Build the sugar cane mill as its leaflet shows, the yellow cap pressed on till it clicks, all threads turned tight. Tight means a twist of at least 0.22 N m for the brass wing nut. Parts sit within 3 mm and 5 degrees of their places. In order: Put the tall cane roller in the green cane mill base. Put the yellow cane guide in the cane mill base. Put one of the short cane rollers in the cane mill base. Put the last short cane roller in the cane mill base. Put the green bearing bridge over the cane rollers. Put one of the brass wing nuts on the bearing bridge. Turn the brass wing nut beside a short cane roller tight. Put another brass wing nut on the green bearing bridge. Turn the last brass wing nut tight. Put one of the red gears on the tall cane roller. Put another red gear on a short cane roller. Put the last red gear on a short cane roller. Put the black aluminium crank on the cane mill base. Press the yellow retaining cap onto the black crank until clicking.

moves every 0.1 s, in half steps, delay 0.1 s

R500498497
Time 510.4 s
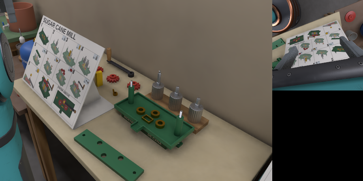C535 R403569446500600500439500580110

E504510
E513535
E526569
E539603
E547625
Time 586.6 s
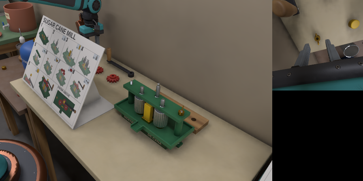C535 R454640534500600500424500435041

hold
hold
hold
R500512497
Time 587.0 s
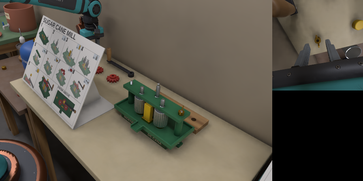C535 R454642534500600500424500435041

R500528497
R500540497
R498542499
R498528499
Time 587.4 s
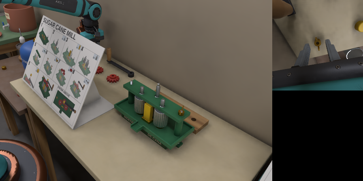C535 R454648534500600500424500435041

hold
hold
hold
R500498497500500500460
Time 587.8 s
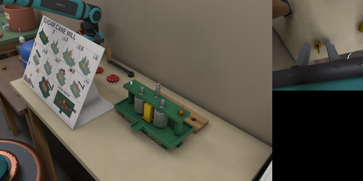C535 R454650534500600500424500435041

hold
hold
hold
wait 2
R500476497
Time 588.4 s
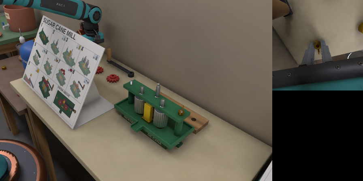C535 R454650534500600500424500435018

R502456491
R513432469
R528422442
R543426413500498500500
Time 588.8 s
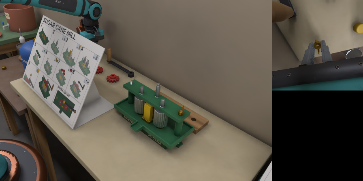C535 R456642530500600500424500435018

R552438392
R558448379
R561454373500498500500
R562454371
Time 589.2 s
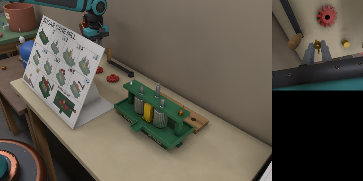C535 R464633513500600501425500434018

R562456371498498499500
R561456373
R561454373498498499500
R561454373497498500500
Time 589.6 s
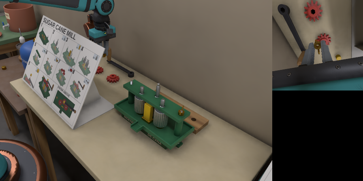C535 R474626493500600501425501434018

R560454372
R561454372499498499500
R561454372499498499500
R561454372499496499500
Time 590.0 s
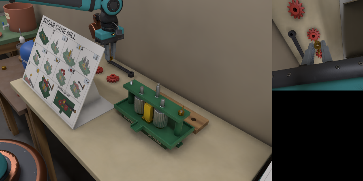C535 R484619473500600501426501433018

R562456372
R562456373
R562456372
R561454373499498499500
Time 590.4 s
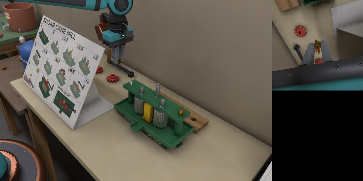C535 R494612453500600501427501432018

R559458375
R557474381
R551498394497498497500
R535524426
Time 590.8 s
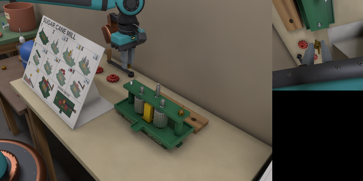C535 R503607434500600501428501431018

R520540458
R507534484
hold
R499506499500500500500
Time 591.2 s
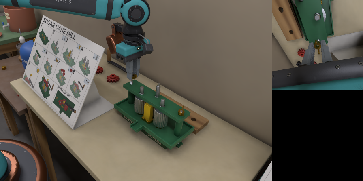C535 R506613429501600500428501431018

hold
R497498500
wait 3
R497496503
hold
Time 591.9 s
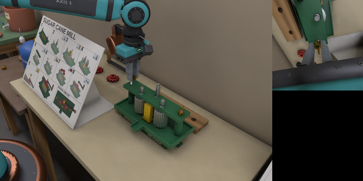C535 R506613429501600500428501431018

hold
R493504502
R490512504
R490520504
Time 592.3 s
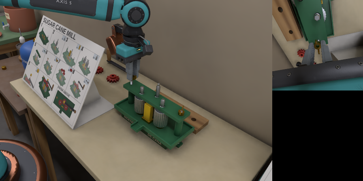C535 R506614429501600500428501431018

R493522502
hold
R497512500500504500500
R497512500500528503500
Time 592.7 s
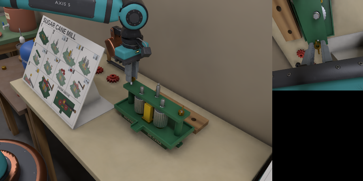C535 R505615429501600500428501431018

R497512500500556503500
R497512500500588503500
R497512500502604501500
R497512501500608500500
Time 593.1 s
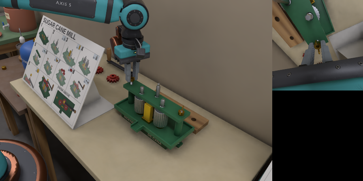C535 R505616429500600499407500463018

R497502501500598500500
R498500501500568500500
R498500502502538500500
hold
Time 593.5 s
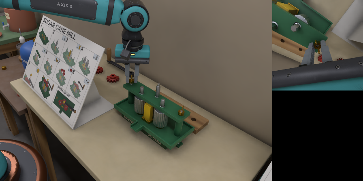C535 R505617429500600499400500505018

hold
hold
hold
R496500502500500500522
hold
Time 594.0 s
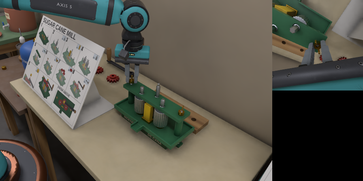C535 R505617429500600500400500507018

hold
hold
R503494508
R510494525500498500500
